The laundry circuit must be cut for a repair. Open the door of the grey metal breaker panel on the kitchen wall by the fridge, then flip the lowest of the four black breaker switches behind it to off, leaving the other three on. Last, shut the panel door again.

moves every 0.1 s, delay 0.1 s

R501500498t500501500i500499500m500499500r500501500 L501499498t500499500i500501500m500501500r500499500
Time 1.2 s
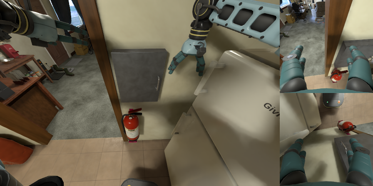C543 R552556349500600500401500513112t519434631i519566631m481566631r481434631e582517280 L430523352508545589600498492112t519566631i519434631m481434631r481566631e383556277

Rt500512500i500488500m500488500r500512500 L504501498t500488500i500512500m500512500r500488500
L509504498500501500500t500488500i500512500m500512500r500488500
Rt500511499i500489499m500489499r500511499 L521512498499502501500t500489500i500511500m500511500r500489500
Rt500511499i500490499m500490499r500510499 L536521498498504502500t500489500i500511500m500511500r500489500
Rt500512500i500489500m500489500r500511500 L549529498497505502500t500489500i500511500m500511500r500489500
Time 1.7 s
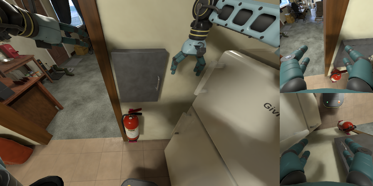C543 R552556349500600500401500513089t519448631i519553631m481553631r481447631e583517280 L434526352509546588600498491090t519553631i519446631m481446631r481554631e383556278

Rt500513500i500488500m500488500r500512500 L557533497497505502500t500489500i500511500m500511500r500489500
Rt500513500i500488500m500488500r500512500 L560535497497506501500t500489500i500511500m500511500r500489500
Rt500512500i500488500m500488500r500512500 L561536496497507501500t500489500i500511500m500511500r500489500
R501499498t500512500i500488500m500488500r500512500 L561536496496507501500t500489500i500511500m500511500r500489500
Rt500505500i500488500m500488500r500512500 L561536495496507502500t500489500i500512500m500512500r500488500
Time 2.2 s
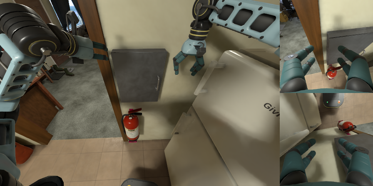C543 R552556349500600500401500513052t519468631i519536631m481536631r481464631e582517280 L456539352514550586599500483056t519535631i519463632m481463632r481537632e391560287

Rt500505500i500495500m500495500r500505500 L561536496496506502500t500495500i500511500m500511500r500489500
Ri500495500m500495500r500505500 L561537496496506502500t500495500i500506500m500506500r500494500
Rt500504499i500495499m500495499r500505499 L561537497496506502500t500497499i500503499m500503499r500497499
Rt500509498i500487497m500487497r500513497 L561538498496507501500t500493498i500508498m500508498r500492498
Rt500503500i500495499m500495499r500505499 L560538500496507501500t500499500i500502500m500502500r500498500
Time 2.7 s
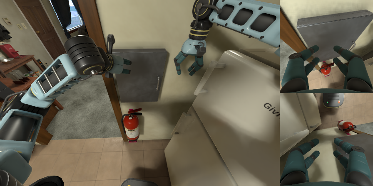C543 R552556349500600500401500513034t519475631i519526631m481526631r481474631e582517280 L480555351520555581597502476035t519525631i519474631m481474631r481526631e404564299

Rt500498501i500502501m500502501r500498501 L559539502496507501500
Rt500495501 L557540504496506501500
Ri500504501m500504501r500496501 L556541506496506500500e540518510
L555542508496507500500t500501500i500499500m500499500r500501500
L554543511496507500500
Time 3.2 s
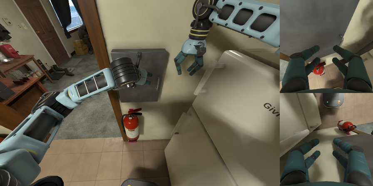C543 R552556349500600500401500513034t519475631i519525631m481525631r481475631e582517280 L506572353526561575594501467033t519524631i519476631m481476631r481524631e423571306

L551543515496507500500
L546543519496507501500
L537539522498506500500
L526533523499504500500
L515524520
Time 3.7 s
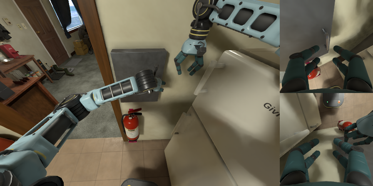C543 R552556349500600500401500513035t519474631i519525631m481525631r481475631e582517280 L524589361531564570591501459034t519525631i519475631m481475631r481525631e435576307

L507515514
L502507508
hold
hold
hold
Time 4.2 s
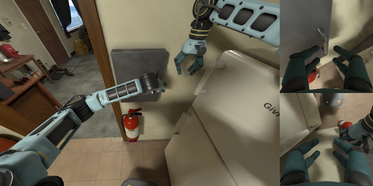C543 R552556349500600500401500513035t519474631i519525631m481525631r481475631e582517280 L526593365532564570591500458034t519525631i519475631m481475631r481525631e437577307

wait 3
R499499497 L498499498
hold
R499499497
hold
hold
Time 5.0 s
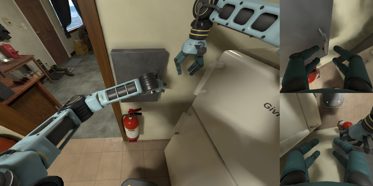C543 R552556348500600500401500513035t519474631i519525631m481525631r481475631e582517279 L526593365532564570591500458034t519525631i519475631m481475631r481525631e437577307

Rt500501500i500499500m500499500r500501500 L500499500t500498500i500502500m500502500r500498500
Rt500505500i500495500m500495500r500505500 L501501504t500495500i500506500m500506500r500494500
L503504507t500495500
Rt500505500i500495500m500495500r500505500 L504506509t500495500i500506500m500506500r500494500
Rt500505500i500495500m500495500r500505500 L505505509t500495500i500506500m500506500r500494500
Rt500505500i500495500m500495500r500505500 L503504507500499500500t500495500i500506500m500506500r500494500
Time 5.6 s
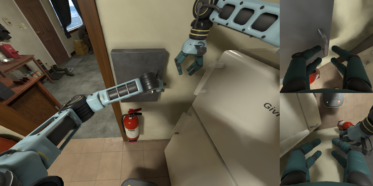C543 R552556348500600500401500513025t519479631i519521631m481521631r481479631e582517279 L527594367532564570591500458023t519520631i519481631m481481631r481519631e438577307

Rt500505500i500495500m500495500r500505500 L502502504t500495500i500506500m500506500r500494500
Rt500505500i500495500m500495500r500505500 Lt500495500i500506500m500506500r500494500
Rt500505500i500495500m500495500r500505500 Lt500495500i500506500m500506500r500494500
Rt500505500i500495500m500495500r500505500 Lt500495500i500506500m500506500r500494500
Rt500505500i500495500m500495500r500505500 Lt500495500i500501500m500506500r500494500
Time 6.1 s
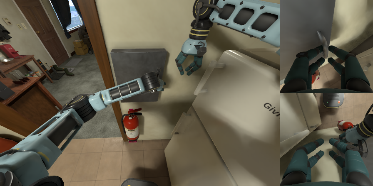C543 R552556348500600500401500513009t519488631i519513631m481513631r481487631e582517279 L528595369531564570591500459006t519511631i519489632m481490631r481510631e440577307

Rt500505500i500495500m500495500r500505500 Lt500495500m500505500r500495500
Rt500505500i500495500m500495500r500505500 Lt500498499i500506498m500504498r500496498
Rt500504500i500495500m500495500r500505500 Lt500491495i500518492m500515492r500485492
Rt500503499i500494498m500494498r500506498 L500499498500501500500t500487493i500524487m500522487r500478487
Rt500512494i500482491m500482491r500518491 L499499496500502500500t500491495i500517491m500517490r500483490
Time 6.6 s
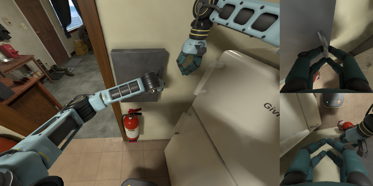C543 R552556348500600500401500513000t519494631i519508632m481507631r481493631e582517279 L528595369531564570591500459000t519506630i519493631m481494631r481506631e440577307

Rt500507497i500489495m500490495r500510495 L499499492500503500500t500492496i500515491m500519489r500481489
Rt500504499i500494498m500495498r500505498 L498499488501504500500t500491495i500518490m500522487r500477487
Rt500503499i500495498m500496498r500504498 L497499482501506500500t500488494i500521487m500526484r500474484
Rt500503499 L493499470501510500500t500486492i500524484m500529481r500471481
L489499458501515499500t500484490i500527480m500531477r500468477
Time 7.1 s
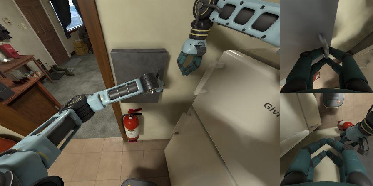C543 R552556348500600500401500513000t519495631i519507632m481506631r481494631e582517279 L527595365535565568589500454000t519502628i519499629m481495630r481505630e436577306

Ri500495497 L484499448501519499500t499482488i500529477m500534474r500465474
Rt500502498 L479499443501522499500i500530476
Rm500496498r500504498 L474499442500523500500e449506482
Ri500495498 L470499443500524500500
Ri500496498 L466499446500524500500
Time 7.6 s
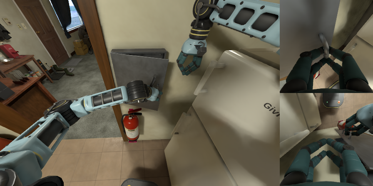C543 R552556348500600500401500513000t519494631i519507631m481506631r481494631e582517279 L521595345552564556573500432000t518503629i519496630m481495630r481505630e417580301

R499500498 L462499448500524500500i500533474
R496499499 L458499451499523499500
R491498500501499500500 L454499453498523498500
R479496502503498500500 L449500455496522498500t500480487
R466494505505497501500t500502499 L445500457494521498500i500534473
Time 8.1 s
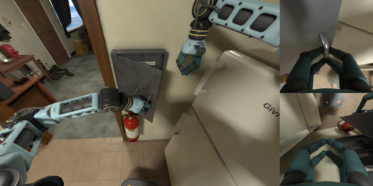C543 R550556349500600500401500512000t519494630i519507631m481506631r481494631e581517280 L505595325567564536548499412000t518504629i519495631m481495630r481505630e393575286

R453493508507495501500 L441500461493518498500
R444495510510493502500 L439500465491516497500
R440498511512491502500 L436500470491513497500
R440502511514489502500m500497498r500503498 L434499475490511498500m500536473
R443506511516488503500 L433499480491510498500
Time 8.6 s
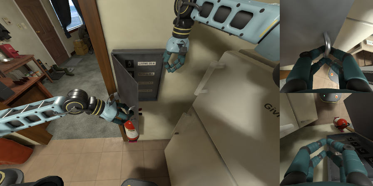C543 R531554353498599511400498504000t519494630i519507631m481506631r481494631e571516283 L481596310575565513526489404000t519504629i519495631m481492631r481502630e376555258

R446510510517487503500 L433498486492510499500m500538472
R449514509519487504500i500497498 L436498491494510498500r500470476
R452519508519486504500 L443497495495510498500i500531475e500488477
R455524507519486504500 L457498497497508498500m500540470r500472477
R458529505519485503500 L473498497m500541470
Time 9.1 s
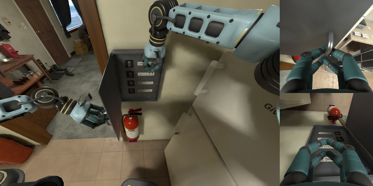C544 R509560359491594533401496485000t519494630i519507630m481507630r481493630e566517284 L456595307576565498513481403000t518503628i519498630m481489633r481498628e374544243

R462535504519486503500 L486498496498503499500r500474479
R466541502519486504500e499507505
R471548500517487504500
R476552499515488503500 Li500533473
R482552497512490503500 Lr500477481
